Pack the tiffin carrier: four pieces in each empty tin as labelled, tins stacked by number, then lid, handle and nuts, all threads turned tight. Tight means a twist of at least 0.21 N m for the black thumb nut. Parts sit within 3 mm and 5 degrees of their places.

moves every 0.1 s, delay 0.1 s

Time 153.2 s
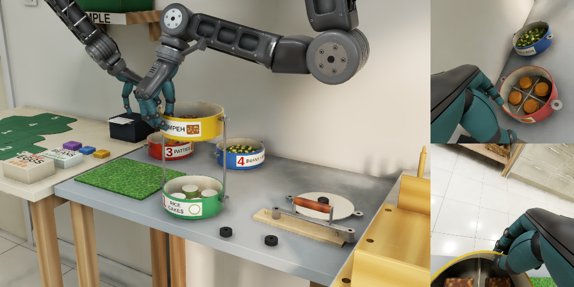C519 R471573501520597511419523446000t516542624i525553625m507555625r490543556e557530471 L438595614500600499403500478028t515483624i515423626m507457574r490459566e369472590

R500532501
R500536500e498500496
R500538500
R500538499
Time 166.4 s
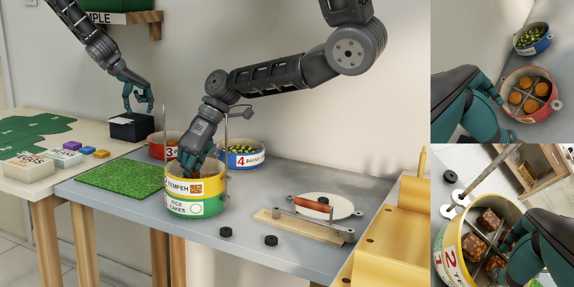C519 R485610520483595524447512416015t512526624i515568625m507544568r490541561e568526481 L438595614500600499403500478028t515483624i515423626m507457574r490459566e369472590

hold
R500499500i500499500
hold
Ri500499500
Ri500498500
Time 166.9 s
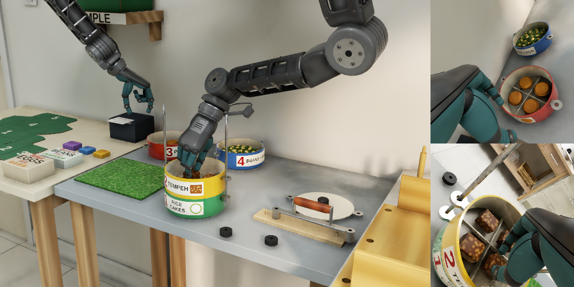C519 R485609520483596523447511416009t515529623i515563625m507544568r490541561e568526481 L438595614500600499403500478028t515483624i515423626m507457574r490459566e369472590

Rt500501500
hold
Rt500502500i500499500
Rt501502500i500499500
Ri500498500
hold
R501501501
R502502505500499500500t500502500i500498500
R502503507
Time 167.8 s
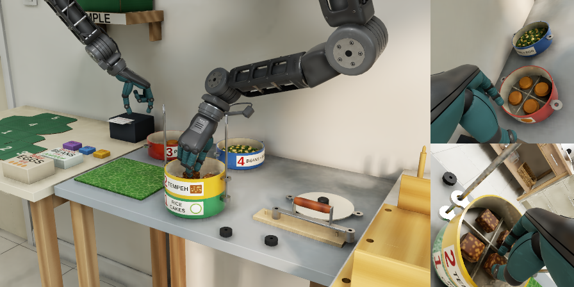C519 R485609520483596523447511416007t515531624i515562625m507544568r490541561e568526481 L438595614500600499403500478028t515483624i515423626m507457574r490459566e369472590

Ri500497499
Rt501502500
hold
hold
Ri500498500
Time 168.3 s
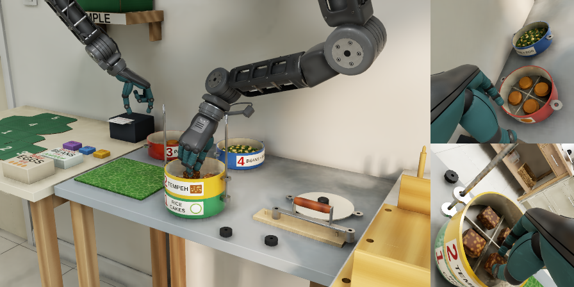C519 R486609521482596523448511415007t515532624i515563625m507544568r490541561e568526482 L438595614500600499403500478028t515483624i515423626m507457574r490459566e369472590

Rt500500499i500499500
Rt500498500i500502500
R501501501t500496500i500504500
R501501501t500496501
hold
Rt500497501
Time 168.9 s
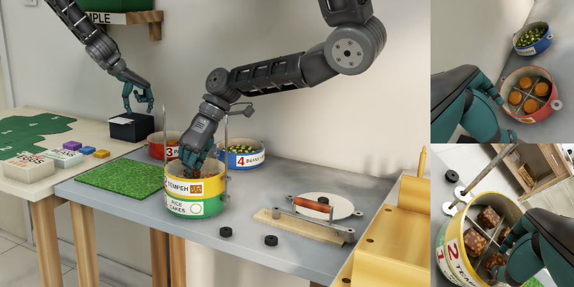C519 R486609522482596523448511415012t514528624i515567625m507544568r490541561e568526482 L438595614500600499403500478028t515483624i515423626m507457574r490459566e369472590

Rt501498500
hold
R500499500
R500494500
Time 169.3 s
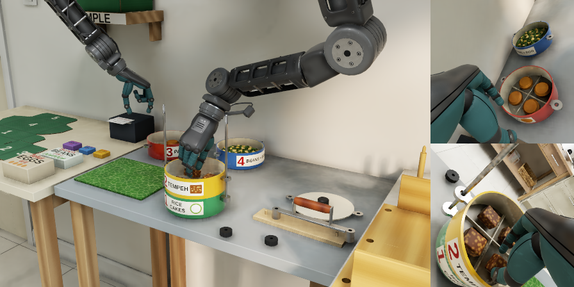C519 R486609522482596523448511415014t514526624i515567625m507544568r490541561e568526482 L438595614500600499403500478028t515483624i515423626m507457574r490459566e369472590

R500485500
R499477498i500501500m500500502r500500502
R494473494t500499500m500499503r500499503
R490476490i500501500m500499503r500499504
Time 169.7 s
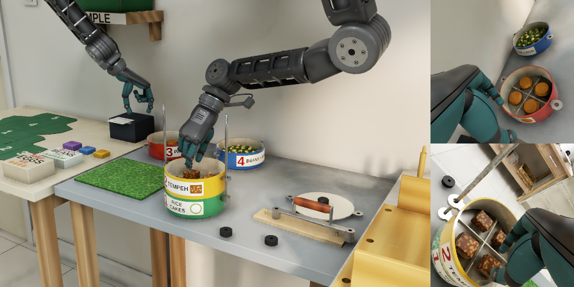C519 R486602521482596523448511415014t515526624i515568625m507543569r490541562e570525482 L438595614500600499403500478028t515483624i515423626m507457574r490459566e369472590

R486485489i500501500m500500502
R487494491m500500502e493503494
R491498495r500500501
Rm500501502
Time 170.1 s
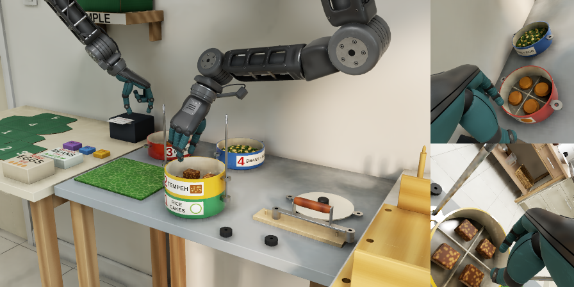C519 R480596517482596523448511415015t515525624i515569625m507543572r490540565e569526480 L438595614500600499403500478028t515483624i515423626m507457574r490459566e369472590

hold
hold
R507497505502500504500t500499500
R514495510505500508500
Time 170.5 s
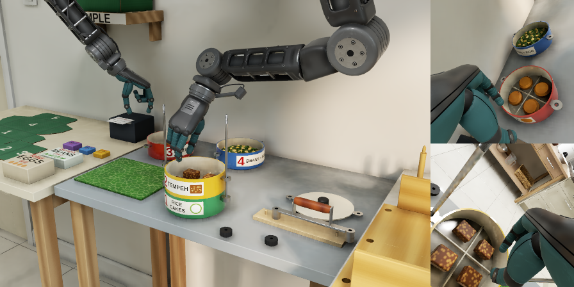C519 R480596517482596523448511415016t515525624i515569625m507544574r490540566e568526479 L438595614500600499403500478028t515483624i515423626m507457574r490459566e369472590

R518499513505500509500
R514503511504499507500
R507504507503499504500
hold
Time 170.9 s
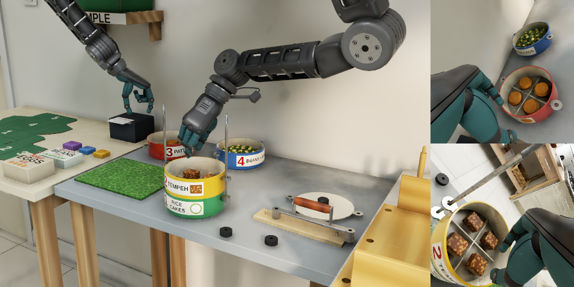C519 R486596522472591529448511416017t515524624i515569625m507544574r490540566e575523477 L438595614500600499403500478028t515483624i515423626m507457574r490459566e369472590

hold
R500500500
R501502500
R500510500
R500519499
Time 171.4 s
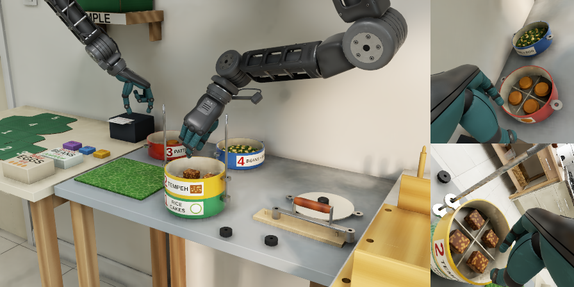C519 R486596522471591530447511416017t515524624i515569625m507544574r490540566e575523477 L438595614500600499403500478028t515483624i515423626m507457574r490459566e369472590

R499526499
R500529500
R500525500
R500518499
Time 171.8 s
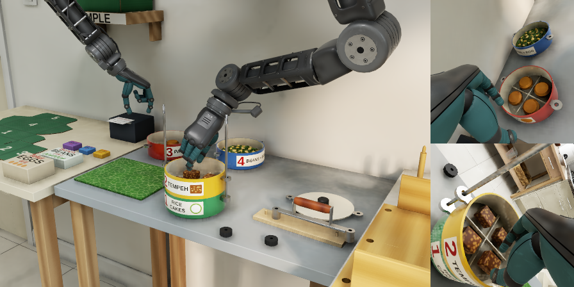C519 R486606522471591530448511416017t515524624i515569625m507544574r490540566e572524478 L438595614500600499403500478028t515483624i515423626m507457574r490459566e369472590

R500510499
hold
hold
Ri499501500
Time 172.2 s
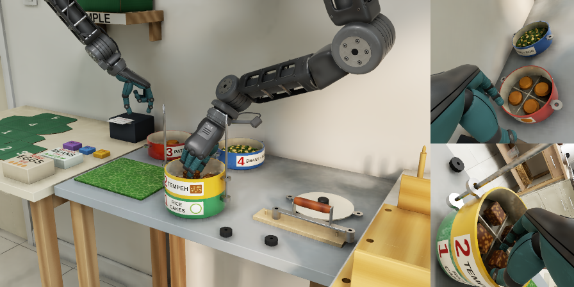C519 R486611522471591530447511416016t515524624i515568625m507544574r490540566e571525478 L438595614500600499403500478028t515483624i515423626m507457574r490459566e369472590

R500500500t500504500i499496500
Ri500496500
Ri500495500
Rt501502500i501497499
Rt501503499i501497499m500500497r500500498
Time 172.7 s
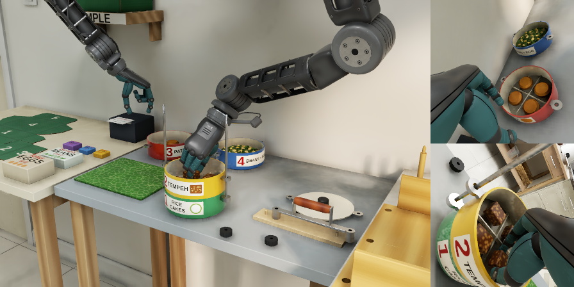C519 R486611522471591530447511416014t515526624i515566626m507544574r490540566e571525478 L438595614500600499403500478028t515483624i515423626m507457574r490459566e369472590

R500499500t501505499i501495499r500500497
R500497500m500500497r500500497
Rm500500497r500500497
hold
